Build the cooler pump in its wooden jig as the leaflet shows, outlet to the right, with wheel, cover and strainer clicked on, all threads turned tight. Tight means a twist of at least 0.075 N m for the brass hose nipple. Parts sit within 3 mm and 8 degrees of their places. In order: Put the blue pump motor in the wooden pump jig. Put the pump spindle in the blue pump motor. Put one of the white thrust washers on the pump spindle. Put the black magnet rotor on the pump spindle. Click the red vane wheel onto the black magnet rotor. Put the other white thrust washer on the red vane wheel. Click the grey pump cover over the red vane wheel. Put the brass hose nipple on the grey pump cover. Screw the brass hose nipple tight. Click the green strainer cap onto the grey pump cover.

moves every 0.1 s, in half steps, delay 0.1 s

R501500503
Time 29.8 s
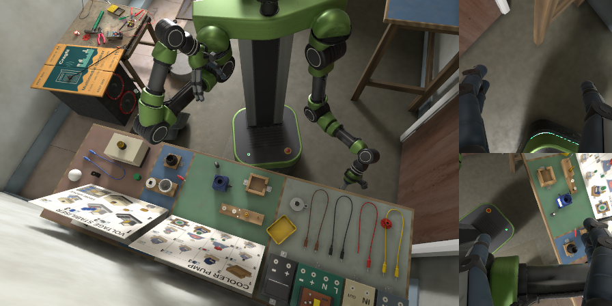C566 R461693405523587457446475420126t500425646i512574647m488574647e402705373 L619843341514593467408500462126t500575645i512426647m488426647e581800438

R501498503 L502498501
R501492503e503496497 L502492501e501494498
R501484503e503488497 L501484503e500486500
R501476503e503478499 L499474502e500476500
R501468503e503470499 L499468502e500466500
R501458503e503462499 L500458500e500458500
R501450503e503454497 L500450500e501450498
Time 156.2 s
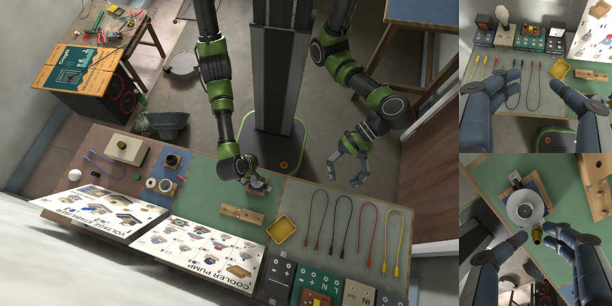C566 R490752336500600498440499420020t500481646i512518647m488518647e470668406 L565700313478571433405500531039t500529646i512472647m488472646e567679425

R496496505504350502500
R496496505504350502500
R496496505504350502500
R497498503501348503500
R497498503501348503500
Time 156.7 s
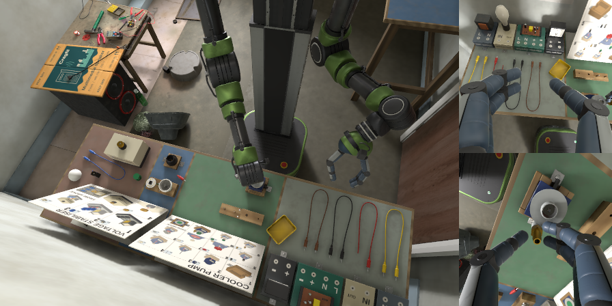C566 R490752336501600500535499406020t500481646i512518647m488518647e476663398 L565700313478571433405500531039t500529646i512472647m488472646e567679425

R495498502499348502500
R496498500499350502500
R496498500499350502500
R498498499499348502500
R498498499499348502500
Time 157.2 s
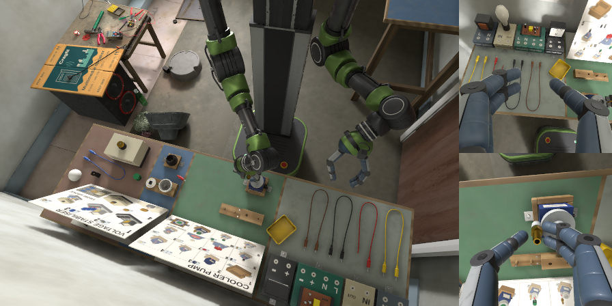C566 R490752336501600500598499479020t500481646i512518647m488518647e479668408 L565700313478571433405500531039t500529646i512472647m488472646e567679425

R500498500497348501500
R500498500497348501500
R500498500496350500500
R501498498496352500500
R501498498496356498500
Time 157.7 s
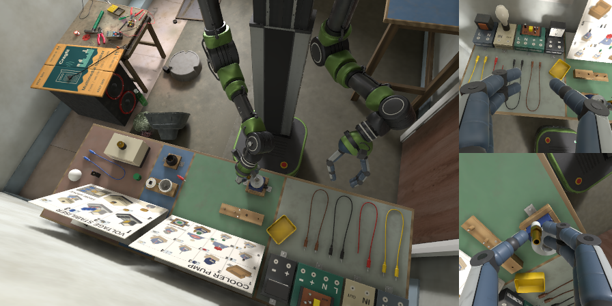C566 R490752336500600502569498572020t500481646i512518647m488518647e474676425 L565700313478571433405500531039t500529646i512472647m488472646e567679425

R501498498495370498500
R501498498495388498500
R502496496495424498500
hold
R498496499496482498500
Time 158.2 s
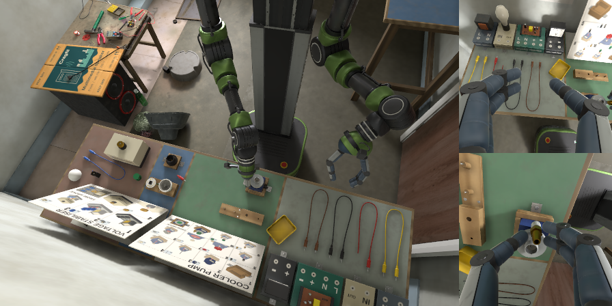C566 R490752335500600501500499600020t500481646i512518647m488518647e469678434 L565700313478571433405500531039t500529646i512472647m488472646e567679425

R499498502
hold
hold
R499508502
R498514504
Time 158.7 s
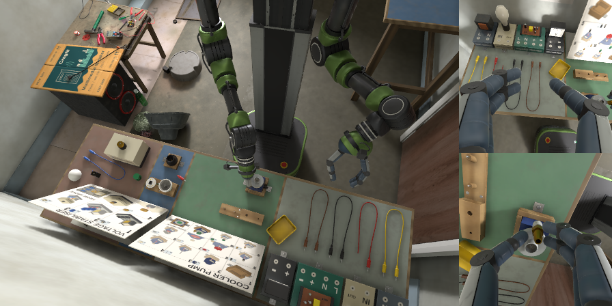C566 R490752335500600500495500600020t500481646i512518647m488518647e469678435 L565700313478571433405500531039t500529646i512472647m488472646e567679425

R498516504
R499512502
hold
hold
hold
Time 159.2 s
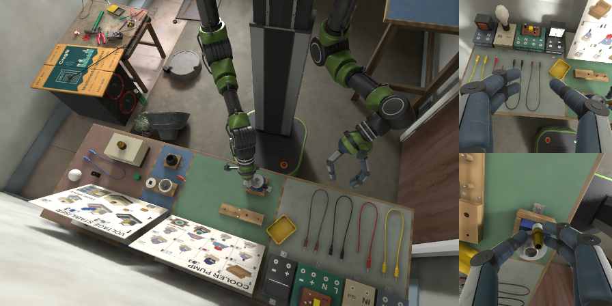C566 R490754335500600500495500600020t500481646i512518647m488518647e469678434 L565700313478571433405500531039t500529646i512472647m488472646e567679425

Rt500505500i500495500m500496500
Rt500506500m500495500
Rt500506500i500494500m500495500
Rt500506500i500494500m500495500
Rt500506500i500497500m500500499
Rt500504499i500497499m500497499
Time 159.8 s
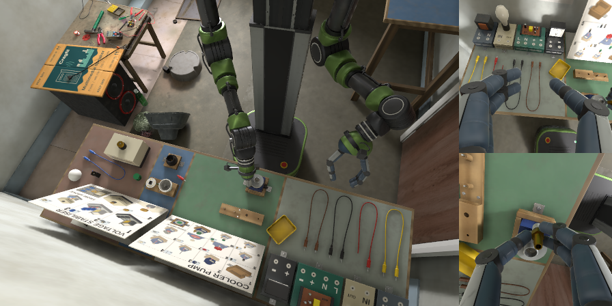C566 R490754335500600500495500600009t500487646i512513647m488514647e469678434 L565700313478571433405500531039t500529646i512472647m488472646e567679425

Rt500510495i500492496m500492497
Rt500516491i500486494m500486495
R500500504500504500500t500517490i500486493m500485494
R498498504500526500500t500517491i500486494m500485494
R498498504500556500500
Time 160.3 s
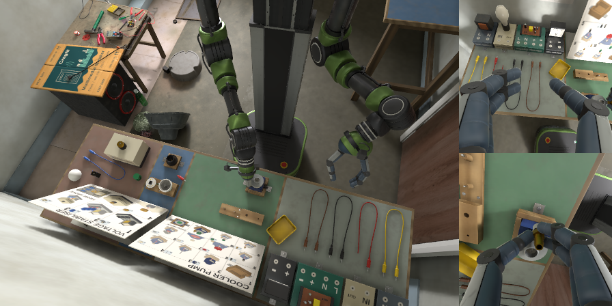C566 R490755335500600500496500600004t500490645i512511646m488512646e469678434 L565700313478571433405500531039t500529646i512472647m488472646e567679425

R497498503500590500500
R497498503500616500500m500487495
R497498503499634502500
R497498503499644502500
R497498503498648504500
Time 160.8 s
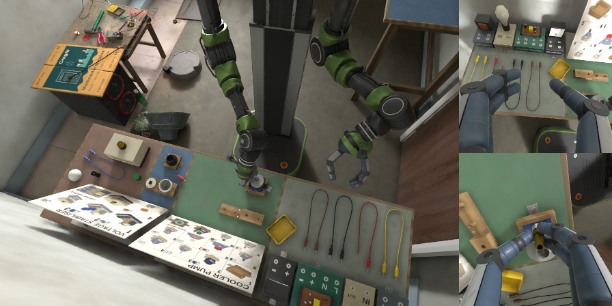C566 R490755336501600501557498582004t500490645i512510646m488512646e472677430 L565700313478571433405500531039t500529646i512472647m488472646e567679425

R498498504498650504500
R498496505501650503500
R499496506501652503500
R499496506502652501500
R499496506502652501500
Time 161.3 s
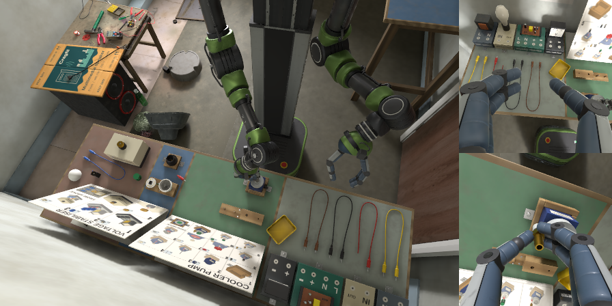C566 R489755336501600499599499486004t500490645i512510646m488512646e479670411 L565700313478571433405500531039t500529646i512472647m488472646e567679425

R499496506504650502500
R501496507504650502500
R502496505504650500500
R502496505503650499500
R502496505503650499500
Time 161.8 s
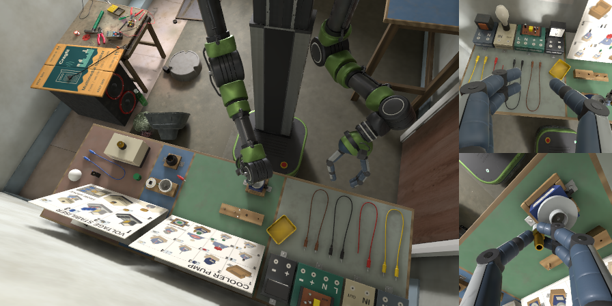C566 R490755336499600499550499414004t500490645i512510646m488512646e479663399 L565700313478571433405500531039t500529646i512472647m488472646e567679425

R502496505501650498500
R503496503502652496500
R503496503500652496500
R504496502500652496500
R504496502500652496500
